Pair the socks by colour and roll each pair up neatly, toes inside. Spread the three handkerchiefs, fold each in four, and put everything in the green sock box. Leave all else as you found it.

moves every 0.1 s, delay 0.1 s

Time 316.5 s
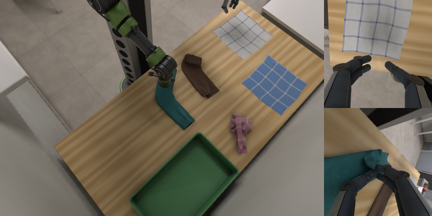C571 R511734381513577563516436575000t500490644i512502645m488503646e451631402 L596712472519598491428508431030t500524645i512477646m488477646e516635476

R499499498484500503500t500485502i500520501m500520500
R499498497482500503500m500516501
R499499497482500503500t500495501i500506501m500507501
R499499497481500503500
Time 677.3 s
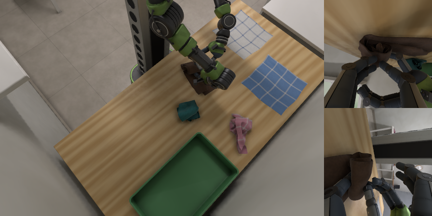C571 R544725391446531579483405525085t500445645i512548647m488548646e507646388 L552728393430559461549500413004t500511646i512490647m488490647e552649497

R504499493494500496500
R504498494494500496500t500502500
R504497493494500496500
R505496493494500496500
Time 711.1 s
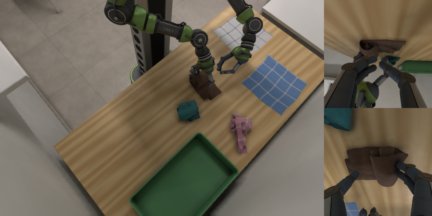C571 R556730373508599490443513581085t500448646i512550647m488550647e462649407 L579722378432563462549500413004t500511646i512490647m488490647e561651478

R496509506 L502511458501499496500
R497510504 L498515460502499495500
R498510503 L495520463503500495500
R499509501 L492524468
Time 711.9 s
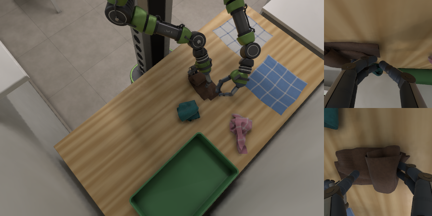C571 R555736375507599490443512581086t500448646i512551646m488551647e462649406 L578735354436569465548500412004t500511646i512490647m488490647e574645450

L499506500
hold
Ri500499501
hold
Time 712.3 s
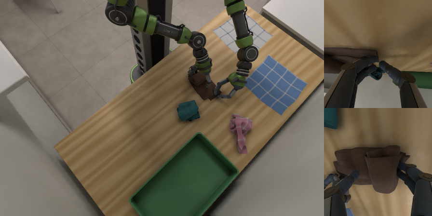C571 R555736375507599491443512581085t500448646i512551646m488551647e462649406 L577737353437569464549500413004t500511646i512490646m488490647e575645449

Ri500499501m500499500
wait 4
Li500501501
Rt500504500i500495500m500495500
R499503500t500512500i500488500m500488500
R498504500t500512500i500488500m500488500
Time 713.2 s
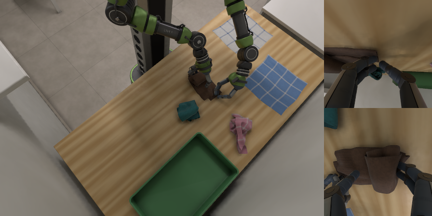C571 R555736375507599491443512581081t500450646i512549646m488548646e463649406 L577737353437569464549500413004t500511646i512490647m488490647e575645449

R498503500499499500500t500512500i500487500m500488500
Rt500512500i500488501m500488500
R498502501t500512500i500488501m500488500
R497502501499500499500t500512500i500488501m500488500
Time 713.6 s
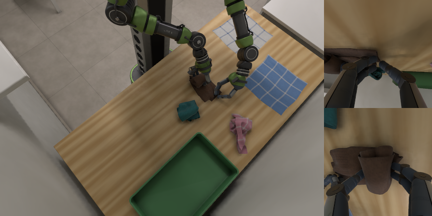C571 R555737375507599490442512581052t500466646i512536646m488534647e463649406 L577737353437569464549500413004t500511646i512490647m488490647e575645449

R497502502t500512500i500488500m500488500
Rt500506500i500488500m500489500
R498502502t500506500i500495500m500494500
Ri500495500m500495499
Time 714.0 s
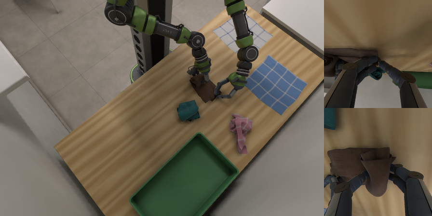C571 R554737376507599490443512581028t500477646i512523646m488522647e462649406 L577737353437569464549500413004t500511646i512490647m488490647e575645449

R498501502t500505499i500497500m500496499
R498501502t500513495i500490498m500489497
R498501502t500520491i500485495m500484494
R498501502t500515494i500488497m500487496 Li500500499
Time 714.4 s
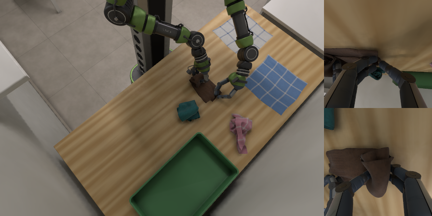C571 R554737376507599490443513581013t500486643i512517645m488516646e461649406 L577737353437569465549500413004t500511646i512490647m488490647e575645449

Rt500508497i500493498m500492498
R498500502t500505499i500496499m500495499 L499501502
Rt500503500i500498500m500496499
R498501502t500502500i500499500m500497499 Li500500501
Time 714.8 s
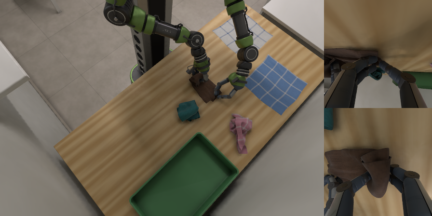C571 R553737377508599490443513581014t500485644i512516645m488516646e461649406 L577738353437569465549500413003t500511646i512490646m488490647e575645449

R498501502t500501500m500498500
R498501503t500501500i500500501
Rt500501500m500499500 Li500499501
R498501502t500501500
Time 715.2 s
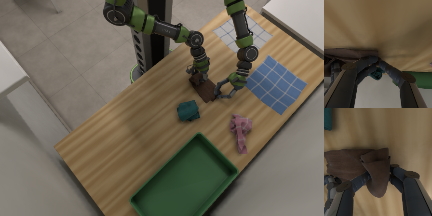C571 R553738377508599490443513581017t500483645i512517646m488516646e460649405 L577737353437569464549500413003t500511646i512491646m488490647e575645449

R498501502
Rt500501500i500500499
hold
Rm500499500
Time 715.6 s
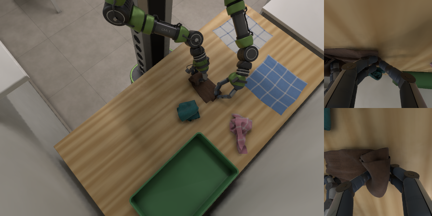C571 R552738378508599490443513581018t500482645i512518646m488516647e460649405 L577737353437569464549500413003t500511646i512491646m488490647e575645449

R499500501t500501500i500500501 Li500498501
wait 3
R501500500t500499500i500502500m500501500
R502499499500500501500t500490500i500510500m500510500
R503498498t500481500i500518500m500519500
R503498496t500480500i500519500m500520500
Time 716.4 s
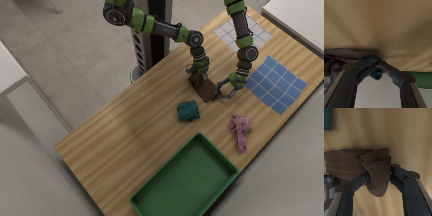C571 R553738378507599490443512581030t500476646i512524647m488522647e461649405 L577737353437569464549500413003t500511646i512490646m488490647e575645449

R504497495
R504497495 Li500498502
R504497495
R504497495
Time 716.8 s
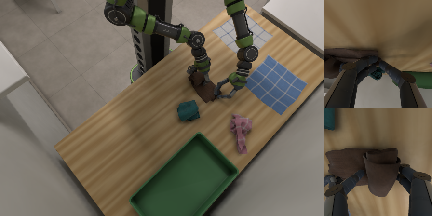C571 R554737376507599490442512581062t500459646i512539647m488539647e462649406 L577737353437569464549500413003t500511646i512490647m488490647e575645449

R504496494 Li500497501
R504496494
R504495493
R505495493
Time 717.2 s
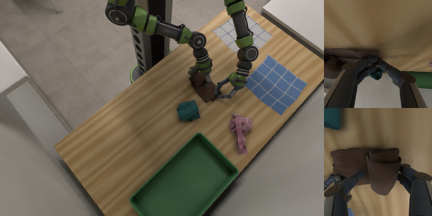C571 R555736374507599490443512581063t500459646i512540647m488539647e463649406 L577737353437569464549500413003t500511646i512490647m488490647e575645449

R505495493
R505495493
R505495493
R505495492
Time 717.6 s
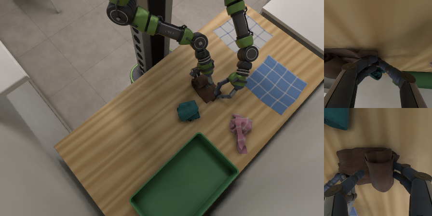C571 R557734371507599490442512581063t500459646i512540647m488539647e464650406 L577737353437569464549500413004t500511646i512490647m488490647e575645449

R505496493
R505496493 Li500497501
R504496494
R504495494
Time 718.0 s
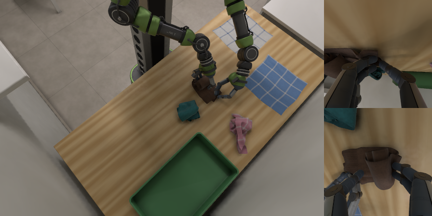C571 R559733369507599490442512581063t500459646i512540647m488539647e466650407 L577737353437569464549500413004t500511646i512490647m488490647e575645449

R504495494
R504496493
R504497493
R505497493
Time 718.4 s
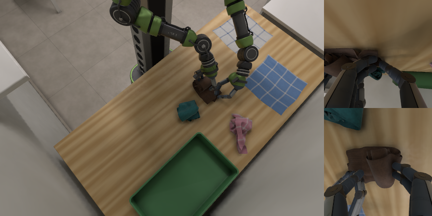C571 R560731366507599490442512581063t500459646i512540647m488539647e468650407 L577737353437569464549500413004t500511646i512490647m488490647e575645449

R505497493
R505497492
R505497492
R505497492
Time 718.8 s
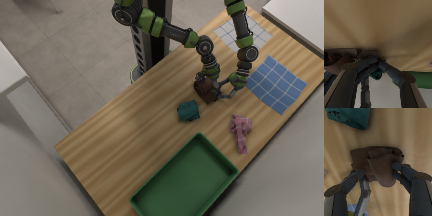C571 R562731364507599490442512581063t500459646i512540647m488539647e469650407 L577737353437569464549500413004t500511646i512490647m488490647e575645449

hold
hold
hold
hold
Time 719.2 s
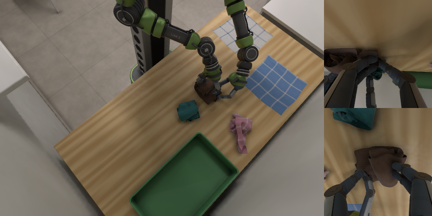C571 R563730361507599490442512581063t500459646i512540647m488539647e471650406 L577737353437569464549500413004t500511646i512490647m488490647e575645449

hold
R498499502500501499500t500492500i500508500m500509500 L500497503
R497498504499501499500t500485500i500515500m500516500 L502493504501501499500
R495497507498502498500 L505488506
R494497508498502498500 L508483507500500500500i500499500
R494499508498502497500 L510480509499499502500i500502499
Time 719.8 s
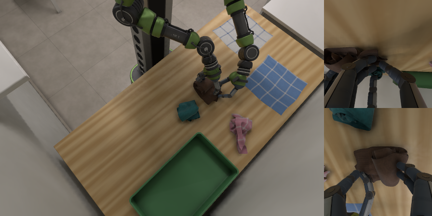C571 R562729363508599488444514582090t500446646i512553647m488554647e468650407 L579735354438570466548500412005t500511646i512488648m488490647e573646453

R495501507498501498500 L512479511
R497503506497501498500 L513481513498499503500
R497504505 L514483516498499503500
R496506504498501499500 L514485518498498504500
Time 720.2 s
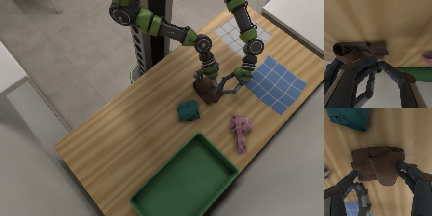C571 R561730365510598486446518582093t500444646i512554647m488555647e466650407 L583729358436568464550500413004t500511646i512489647m488490647e572648459

R495507504 L514485519498498504500
R496508503 L511486521498498503500
R497509503501500500500 L508486522498498503500
R499509501 L504488523498497503500
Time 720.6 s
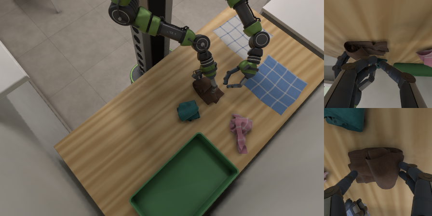C571 R560732366511598484446519582093t500444646i512555647m488555647e466650407 L587724363435565461551500414004t500511646i512490647m488490647e571649464

R500509500501500501500 L501490522498497503500
R501508499 L499493519498498503500
R501506498 L499494515
hold
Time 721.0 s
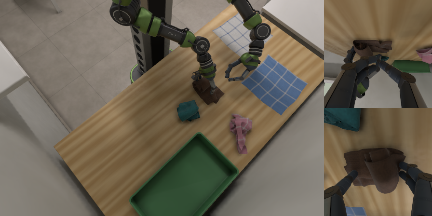C571 R560735366510598485446518582093t500444646i512555647m488555647e467650406 L588721370434562457554500416004t500511646i512490647m488490647e567650471

L498498505500500501500
L499499501
hold
hold
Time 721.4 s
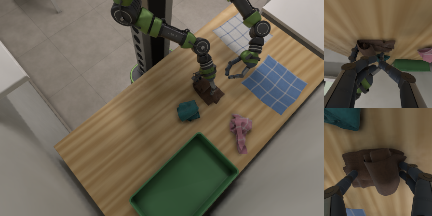C571 R560736365510598486446517582094t500444646i512555647m488555647e468650406 L588720372433561457554500416004t500511646i512490647m488490647e566651472

R499501501500500500500t500507500i500493500m500493500
R499503501501500500500t500511500i500489500m500489500
R499503502501500501500t500511500i500489500m500489500
R498503502502500501500t500511500i500489500m500489500
R498502503502500501500t500511500i500488500m500489500
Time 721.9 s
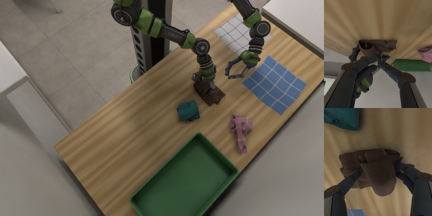C571 R560737365509599487446516583073t500455646i512545647m488545647e469650406 L588720372433561457554500416004t500511646i512490647m488490647e566651472

R498502503502500501500t500511500i500488500m500488500
R498501503502500502500t500512500i500488500m500488500
R498501503502500502500t500513500i500488500m500488500
R497501503502500502500t500513500i500488500m500487500
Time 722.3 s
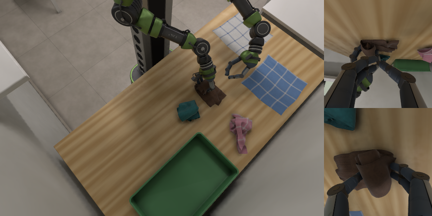C571 R559738366508599489446514583050t500467646i512533647m488534647e469650406 L588720372433561457554500416004t500511646i512490647m488490647e566651472

R497501503t500506500i500489500m500489500
R497501504t500505499i500494499m500494499
Rt500506498m500496499
R498500504499500499500t500515495i500491497m500490497
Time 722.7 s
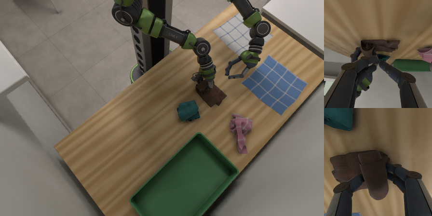C571 R559738367506599491446511583027t500477646i512521647m488522647e469650406 L588720372433561457554500416004t500511646i512490647m488490647e566651472

R498500504t500521492i500486495m500486495
R497500504499500499500t500515494i500489496m500488496
R497499504499500499500t500508497i500494498m500493498
R498499504498500499500t500504500i500497500m500497500
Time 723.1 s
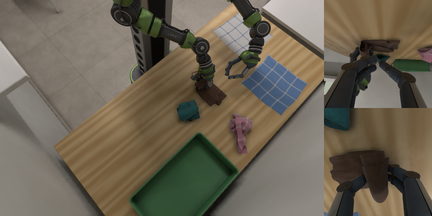C571 R558738368507599490446512583012t500487643i512516645m488516645e468650406 L588720372433561457554500416004t500511646i512490647m488490647e566651472

R498499504498500499500t500501500i500499500m500498500
R498500504498500498500t500501500i500499500m500499500
R497500504498500498500t500501500i500499500m500499500
R497500504498500498500t500501500i500500501
